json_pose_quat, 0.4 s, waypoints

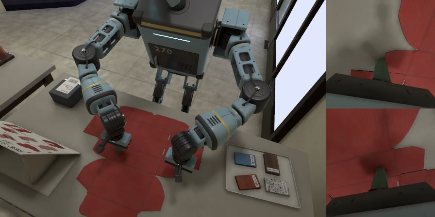R 596 -81 15, 0 -1 -100, 1 -100 1, 0. L 599 191 13, 0 1 -100, -8 -100 -1, 0. Base. Camera 936 205 778, -63 -18 -76, -32 95 4
{"right": {"position": [0.596, -0.081, 0.015], "rotation": [0.005, 1.000, 0.003, 0.001], "gripper": 0.000}, "left": {"position": [0.599, 0.191, 0.013], "rotation": [0.004, -0.999, 0.041, 0.001], "gripper": 0.000}, "base": [0.000, 0.000, 0.000]}

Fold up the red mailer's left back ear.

{"right": {"position": [0.595, -0.080, 0.004], "rotation": [0.004, 1.000, 0.004, -0.001]}, "left": {"position": [0.597, 0.180, 0.035], "rotation": [0.002, -0.995, 0.043, -0.095], "gripper": 0.005}}
